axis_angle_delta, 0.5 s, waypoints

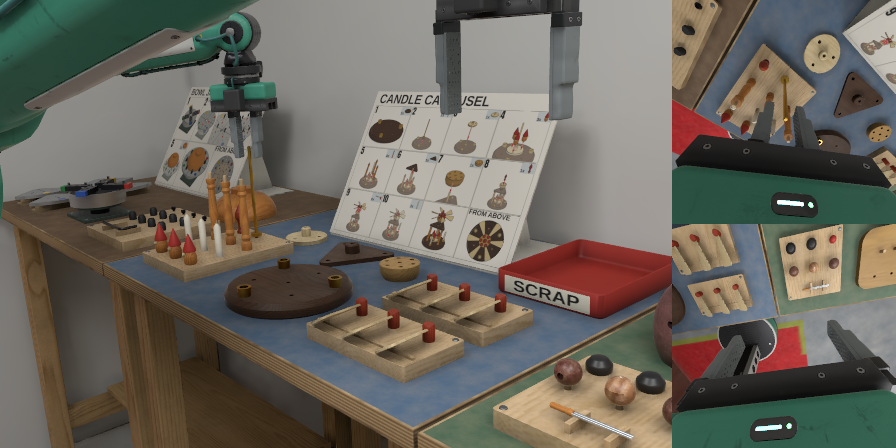R 499 -456 303, 0 0 -100, 0 -100 0, 110. L 659 248 183, 0 0 -100, 50 -86 0, 26. Base. Camera -12 -865 362, 59 77 -24, 78 -62 -6

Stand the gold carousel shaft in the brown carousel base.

right position: 0.0 0.0 0.0
left position: 0.0 -0.1 -0.9; rotation: -0.38 -0.87 -0.32 0.1; gripper: 0.0
